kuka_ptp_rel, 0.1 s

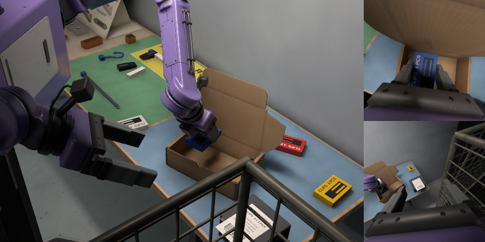R joints 139 103 64 144 63 63 3, 458 -257 1183, 79 36 -50, 45 -89 7, 94. L joints 115 15 43 103 62 88 121, 494 169 909, 21 48 -85, 91 -41 -1, 57. Torso joints 785. Base. Camera 630 -730 1632, -17 78 -60, 98 22 1

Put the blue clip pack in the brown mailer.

L: PTP_REL {A1 -0.81, A2 0.02, A3 -0.37, A4 -0.33, A5 -0.52, A6 -0.55, A7 0.46}
L: GRIP(56.0)
